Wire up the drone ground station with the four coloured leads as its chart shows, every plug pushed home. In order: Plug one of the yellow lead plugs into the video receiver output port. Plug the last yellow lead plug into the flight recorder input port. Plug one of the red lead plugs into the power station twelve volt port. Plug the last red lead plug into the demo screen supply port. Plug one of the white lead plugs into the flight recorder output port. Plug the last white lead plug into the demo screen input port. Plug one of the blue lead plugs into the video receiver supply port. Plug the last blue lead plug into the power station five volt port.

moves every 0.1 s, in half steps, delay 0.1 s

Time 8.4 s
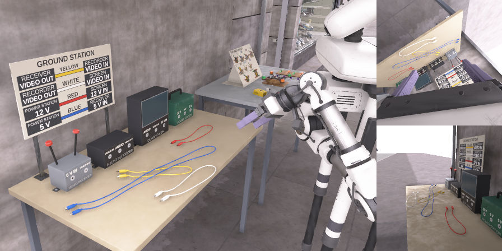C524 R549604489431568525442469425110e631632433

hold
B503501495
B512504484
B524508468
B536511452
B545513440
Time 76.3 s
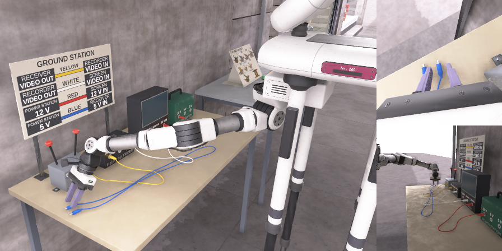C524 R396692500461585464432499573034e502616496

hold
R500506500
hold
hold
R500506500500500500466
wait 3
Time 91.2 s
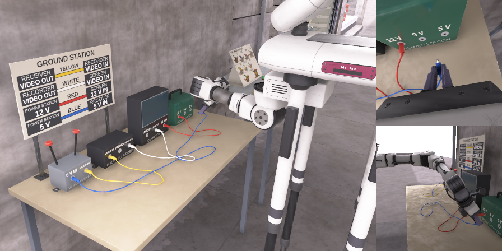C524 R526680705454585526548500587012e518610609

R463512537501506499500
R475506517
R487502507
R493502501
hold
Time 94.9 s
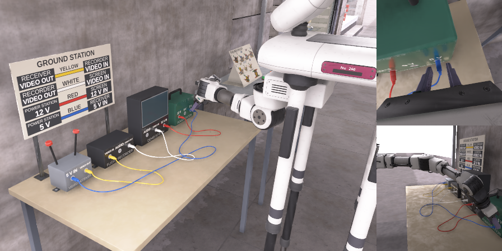C524 R515681720454584529553500585034e526615616

R575436456e482448482
R585444449499500499500e486452483
R583446447e490454484
R573450455
R558456465
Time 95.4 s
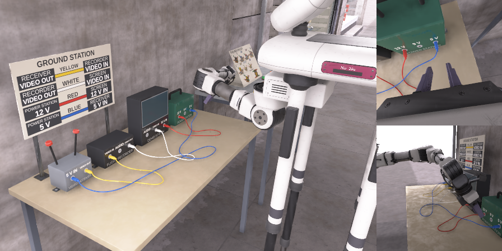C524 R534664709454584529553500585034e521602611

R534474480
hold
hold
hold
hold
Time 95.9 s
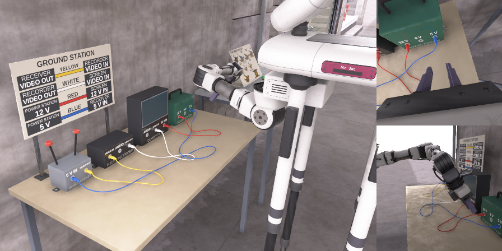C524 R541658704454584529553500585034e521598610

hold
hold
hold
hold
hold
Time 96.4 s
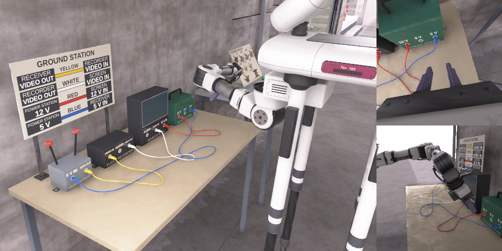C524 R541658704454584529553500585034e522598610

hold
hold
hold
hold
hold
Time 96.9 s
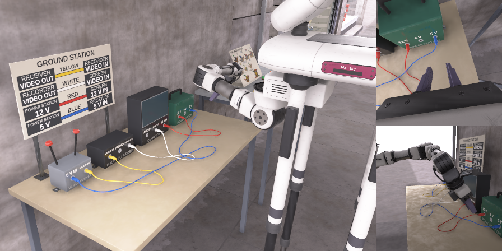C524 R541658704454584529553500585034e522598610

done
